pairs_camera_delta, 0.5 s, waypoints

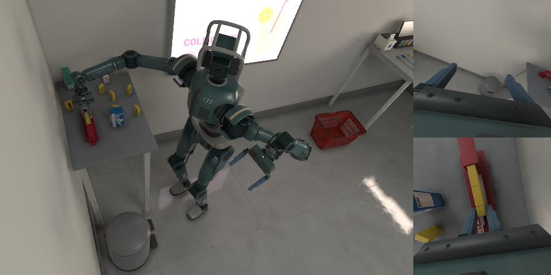R -663 -130 1550, -2 84 53, -90 21 -38, 22. L 132 143 1064, -78 62 5, -55 -72 42, 110. Base. Camera 1298, 17 -61 -77

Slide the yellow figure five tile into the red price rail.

R: position x=+46 y=-38 z=-13 rotation rx=+0.9 ry=-1.8 rz=-2.0 grip=+12 | base forward=+0 left=+0 turn_left=+0.0
